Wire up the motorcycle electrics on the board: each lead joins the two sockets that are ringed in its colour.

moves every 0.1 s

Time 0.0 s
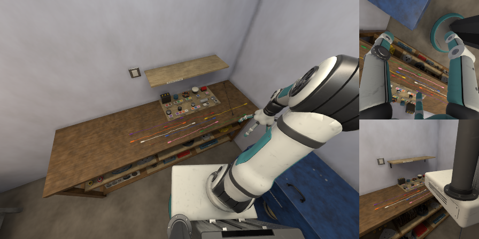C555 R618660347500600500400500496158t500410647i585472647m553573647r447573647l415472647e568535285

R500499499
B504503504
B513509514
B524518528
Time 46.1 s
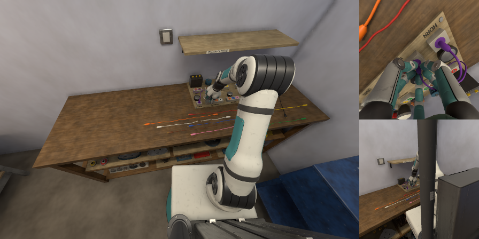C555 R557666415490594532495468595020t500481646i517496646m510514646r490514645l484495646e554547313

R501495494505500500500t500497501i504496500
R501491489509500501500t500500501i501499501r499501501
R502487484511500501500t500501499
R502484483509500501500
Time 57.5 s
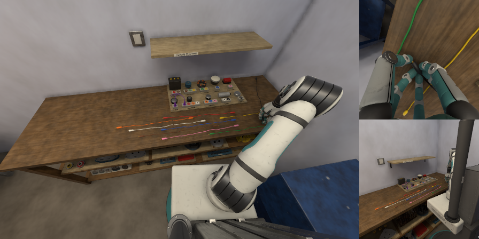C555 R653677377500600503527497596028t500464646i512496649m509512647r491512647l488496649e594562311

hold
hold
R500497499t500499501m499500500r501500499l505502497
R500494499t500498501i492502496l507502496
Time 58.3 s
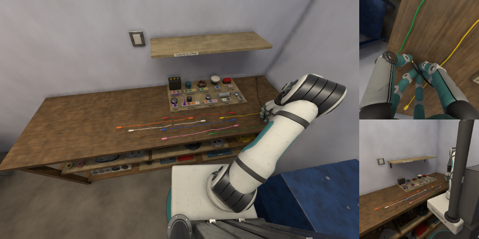C555 R653672377501600503527497596029t500463647i512497649m509512648r491512647l488497649e593560309

R499491500
R499496499
hold
Rt500501500m501500500r498500501l506502497
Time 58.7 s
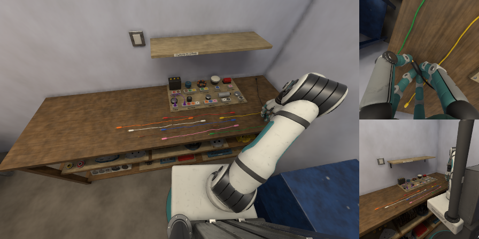C555 R653670377501600503527497596026t500463647i511497648m508511647r493511646l490496648e592559309

Ri492501496l506503497
Rt500503500i491500496l507504496
Rt500504502m500500499
Ri491499495r500500499
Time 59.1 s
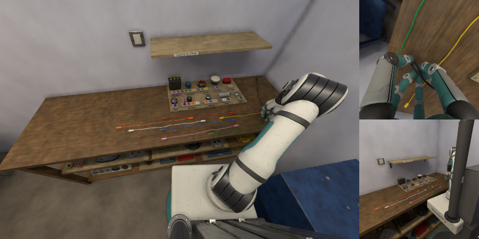C555 R653670377500600503527497596026t500466648i510497648m508512647r491512647l489498648e592559309

Rt500504502l508501496
Rt500505502i491499496l509500496
Ri491499496l509498496
Rt500506501r500499500l510497496
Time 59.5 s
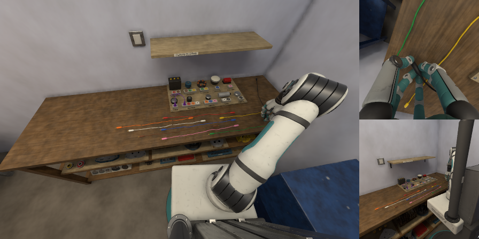C555 R653670377500600503527497596024t500468651i510496648m508512646r492512647l489498648e592559309

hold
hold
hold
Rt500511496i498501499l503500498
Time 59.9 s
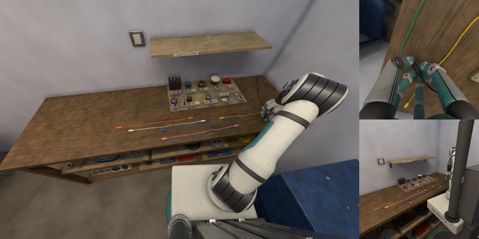C555 R653670377500600503527497596024t500469652i510496648m508512646r492512647l489497649e592559309

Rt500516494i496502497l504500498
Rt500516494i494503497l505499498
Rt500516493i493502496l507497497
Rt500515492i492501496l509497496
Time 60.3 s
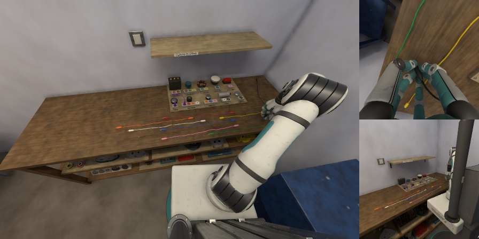C555 R653670377500600503527497596018t500479649i509499647m508513647r492512647l488499649e592559309

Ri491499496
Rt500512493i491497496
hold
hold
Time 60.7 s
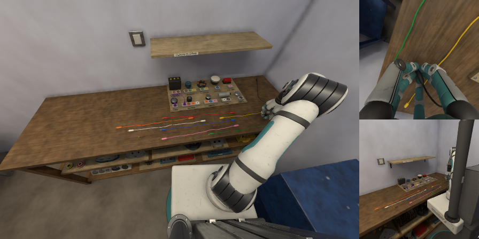C555 R653670377500600503527497596014t500485645i509499647m508513647r492512647l487499649e592559309

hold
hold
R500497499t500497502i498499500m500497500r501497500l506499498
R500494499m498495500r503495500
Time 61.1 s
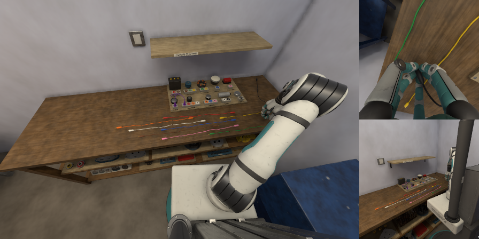C555 R653670377500600503527497596014t500485645i509499647m508513647r491512647l487499649e592559309

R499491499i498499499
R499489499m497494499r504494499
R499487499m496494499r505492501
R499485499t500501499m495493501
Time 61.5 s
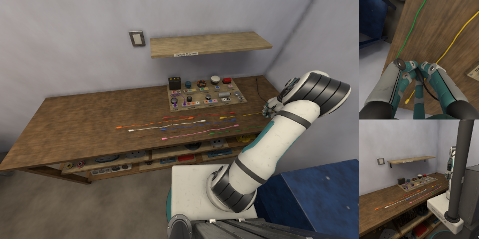C555 R653665377501600503527497596011t500481647i511496648m507509649r494509651l487497650e591557308

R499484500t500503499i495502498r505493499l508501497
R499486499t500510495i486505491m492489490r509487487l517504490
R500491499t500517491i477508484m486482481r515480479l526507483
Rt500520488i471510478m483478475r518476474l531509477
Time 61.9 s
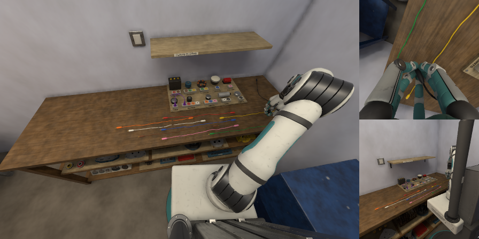C555 R653661377501600503527497596006t500484646i509497647m506507648r496506648l489498649e590556307

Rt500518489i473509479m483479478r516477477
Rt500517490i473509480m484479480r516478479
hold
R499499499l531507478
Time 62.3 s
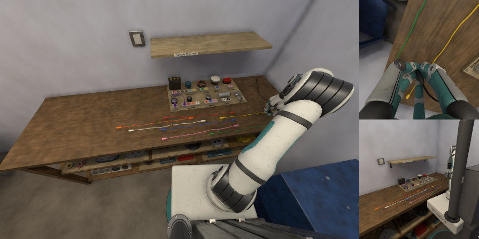C555 R653661377500600503527497596005t500484646i509497647m506507647r496506648l489499649e590556307

R498506497496500501500
R497514495491500502500
R497520495487500504500
R497520494486500504500
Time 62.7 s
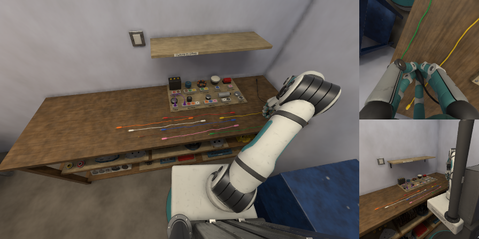C555 R652667375496599488527512596005t500484646i509497647m506507647r496506648l489499649e593561311

R497518494488500503500
R497515495491500502500
R498512496494500501500
R499510496
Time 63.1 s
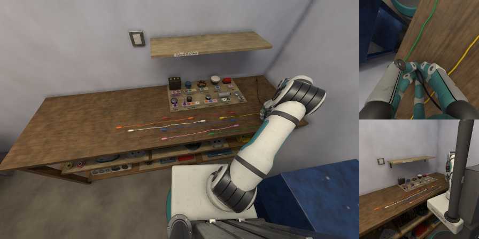C555 R651674373494597476526524593005t500484646i509497647m506507647r496506648l489499649e595570317

R499508497
R499507497
R499504498
hold
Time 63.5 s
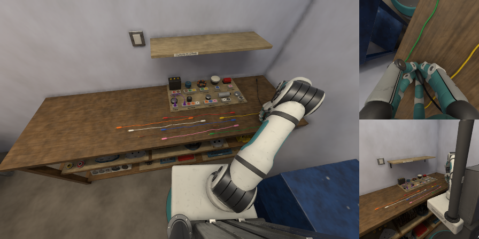C555 R651677372494597476526524593005t500484646i509497647m506507647r496506648l489499649e596571317

hold
Rt500514492i477508484m486482484r514480483l527505481
Rt500506497i490503494m494492494r506491494l512502493
Rt500499500i499500500m501500500r500500499l500501500
Ri501500500r500501500l499500500
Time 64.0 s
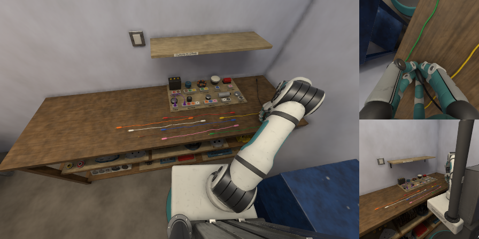C555 R651677372494597477526524593009t500482647i510496648m507508648r495508648l487498649e596571317

Rm500500499r500500499
Rt500500499i500500499r500500499l500500499
Rt500498499i501500499m500501499r499501499l499500499
Rt500494499i506499499m503504499r496504499l496498498
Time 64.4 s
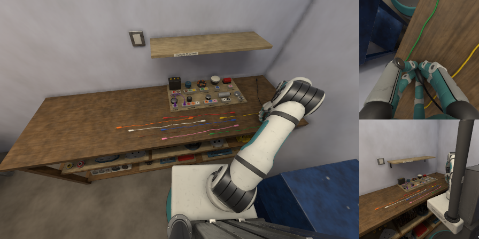C555 R651677372494597477526524593012t500482646i511495648m508509647r494509648l485498649e596571317

Rt500489500i511497499m506509499r493509499l491496498
Rt500488501i513496500m507511500r491512500l489495499
Rt500490501i512496500m507511500r492512500l489495499
Rt500496500r494508500
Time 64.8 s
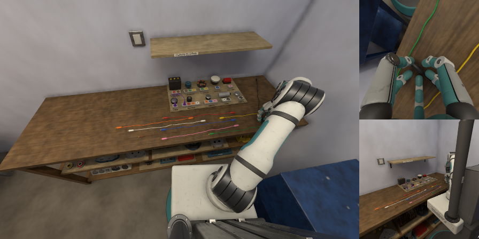C555 R651677372494597477526524593037t500468646i524492647m515519646r486519646l475493647e596570317

R499499499m504506500r495507500
Rt500502500m503505501l499499500
Ri501500500m503505501r497504501
Rt500503500
R499499499t500502500
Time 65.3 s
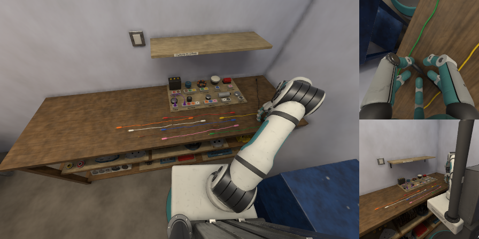C555 R651676372494597477526524593043t500470646i527491647m517523646r483524646l473491647e596570317

R499491500502500500500
R500481501506500499500
R500476502510500497500m499499500r500499500
R500476503514500496500r501498500
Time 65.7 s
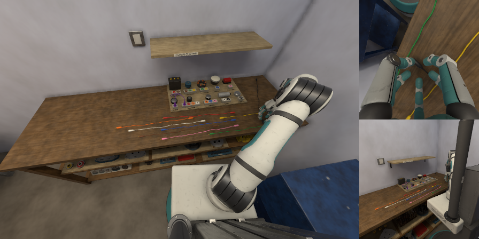C555 R651671373496599485527516595045t500471646i527491647m518526647r482525647l473491647e594564313

R500479504514500496500m498498500
R500481505512500496500
R500488504508500498500r501499500
R500494501m500499500
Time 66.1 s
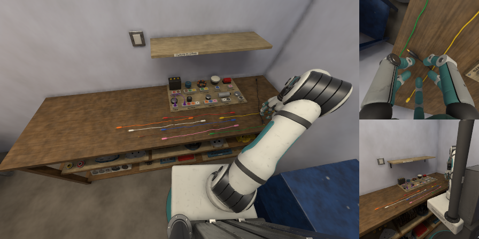C555 R652663376501600502527498596042t500471646i527491647m517524647r483523647l473491647e590556307

hold
hold
Rt500492500i495502500m497496500r503496500l505501500
hold
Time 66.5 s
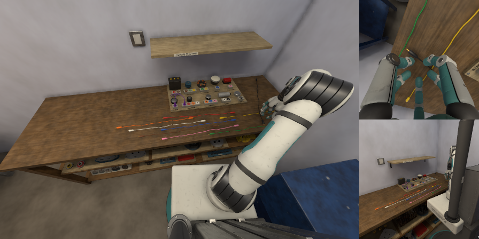C555 R652663376500600502527498596041t500468646i525492647m516522647r484521647l475492647e590556307

Rm497496500r503496500l505501500
Ri497501500m498497500l503501500
hold
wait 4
Ri496501500l504502500
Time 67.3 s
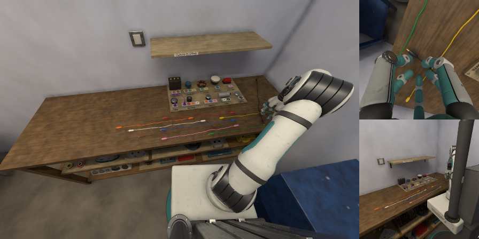C555 R652663376500600502527498596039t500463646i521493647m513518647r486518647l479493647e590556307

hold
Rl504501500
hold
hold
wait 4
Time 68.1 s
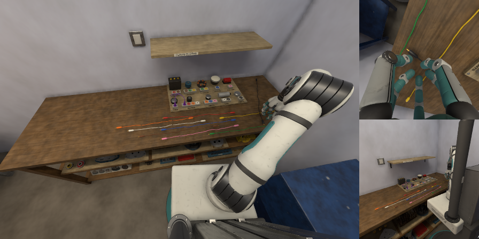C555 R652663376500600502527498596039t500464646i518494647m513518647r486518647l483494647e590556307

R499505497500496500500
R499511494500492499500
R500515492500488499500
R500515492501486500500
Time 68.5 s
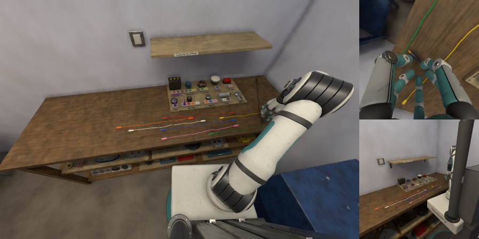C555 R652667374501600502516498599039t500464646i518494647m513518647r486518647l483494647e591556307

R499515495501490500500
R499514497500495500500
R499512498
R499509499
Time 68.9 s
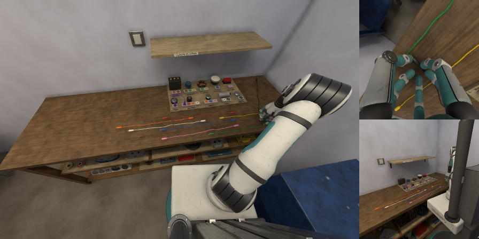C555 R652674373500600503506497600039t500463646i518494647m513518647r486518647l483494647e592558308

R499506499
R499505499
R500504499
R500503499
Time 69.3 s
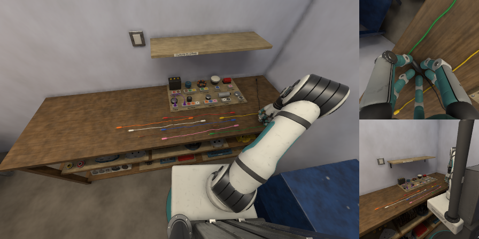C555 R652676373500600503507497600039t500463646i518494647m513518647r486518647l483494647e593559308

Rt500500501
Rt500501501
hold
R499500500t500501500
Ri496501500m498497500r502497500l503501500
Rt500501499
Rm498497500r502497500l503501500
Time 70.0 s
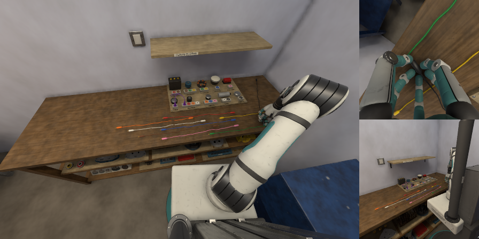C555 R652677373500600502507498600036t500464647i516495647m512517647r488517647l484495647e593559309

Rt500500499i497501500m498497500r502497500l503501500
Rt500499499i497501500m498497500r502497500l503501500
Rt500498500i497501500m498497500r502497500l503501500
Ri497501500m498497500r502497500l503501500
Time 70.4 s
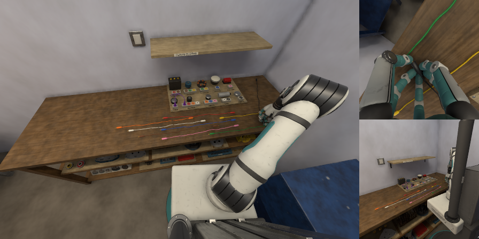C555 R652677373500600502507498600030t500464645i513496647m510513647r490514647l487496647e593559309

Ri497501500r502498500l503502500
Rt500498502
Rt500499502i497501499l503501499
Rt500500502i496501499l504501499
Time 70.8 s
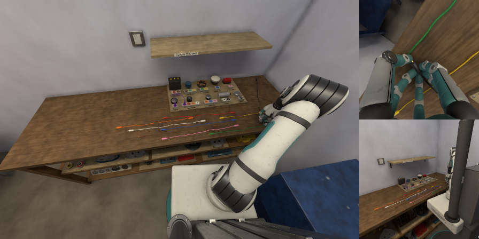C555 R652677373500600503507497600028t500463647i512496648m509512647r491512647l488497648e593559309

Rt500502501
Rt500503500
R499499499
R499497499
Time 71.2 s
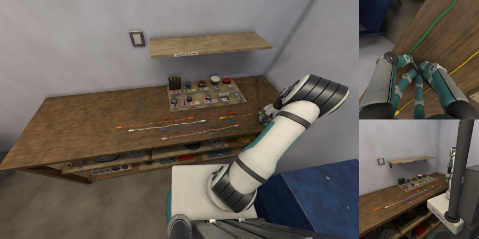C555 R652677373500600502507498600027t500464648i512497649m509512647r491512647l488497649e593559309

R499494500
R500490500t500498499i494501497l506501497
R500487499i492501496l508501496
R499486499l509500496
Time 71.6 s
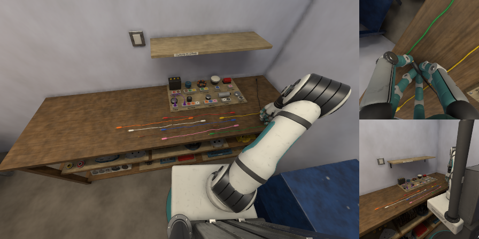C555 R652674373500600503507497600028t500464647i512497649m509512647r491512647l488497649e592558308

R499486499i491500496
R499491499l509499496
hold
hold
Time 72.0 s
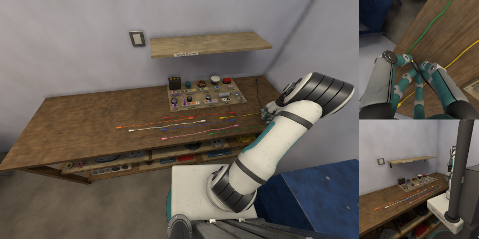C555 R652670373500600503507497600028t500463647i512496649m509512647r491512647l489496649e591556307

hold
Rt500504503i492503496l506503497
Rl507504496
hold
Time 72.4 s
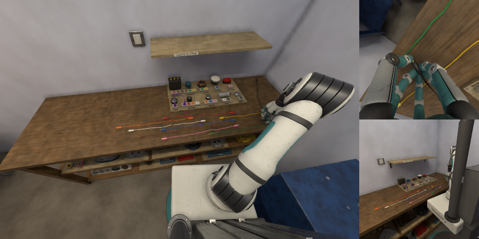C555 R652670373500600503507497600026t500466649i512497648m509512647r492512647l488498649e591556307

Rt500507500l508502496
Rt500507500i491500496l509501496
Rt500507500i491499496l509499496
hold
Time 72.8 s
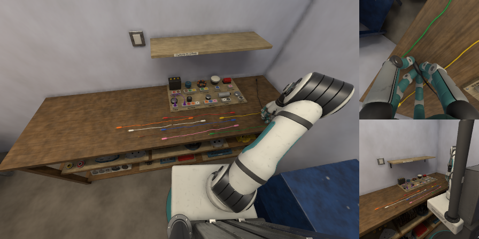C555 R652670373500600503507497600024t500470650i512498649m509512647r492512647l488498649e591556307

hold
hold
Rt500514495i494500497l506499497
Rt500515494i492499496l508498496
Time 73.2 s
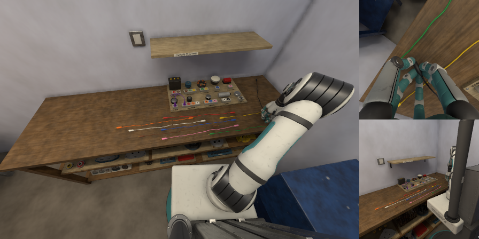C555 R652670373500600503507497600022t500472650i512498649m509512647r492512647l488498649e591556307

Rt500515494i491498496l510498496
Rt500514493l510497496
Ri490497496
hold
